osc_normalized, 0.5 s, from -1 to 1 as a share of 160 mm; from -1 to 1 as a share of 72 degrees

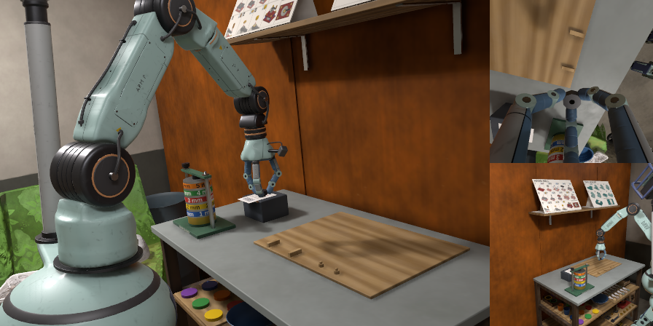R 452 169 172, 0 -1 -100, -97 24 0, 22, tips 0 -19 146, 17 10 146, -16 9 145. Base. Camera -178 -878 498, 48 86 -19, 85 -50 -12

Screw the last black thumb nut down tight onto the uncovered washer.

[-0.125, 0.606, 0.223, 0.008, 0.000, 0.270, 0.90, 0.000, 0.008, -0.007, -0.004, -0.002, -0.008, 0.014, -0.006, -0.007, 0.000, 0.000, 0.000]
